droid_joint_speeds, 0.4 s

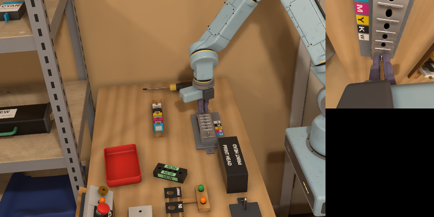R joints 54 32 42 122 -46 45 -108, 447 -149 910, 0 0 -100, 94 33 0, 7. Torso joints 495. Base. Camera 592 1047 1755, -1 -82 -57, -100 5 -7

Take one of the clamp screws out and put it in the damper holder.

[0.05, 0.02, 0.07, -0.01, -0.06, 0.04, -0.34, 1.00, 0.000, 0.000, 0.000, 0.000]
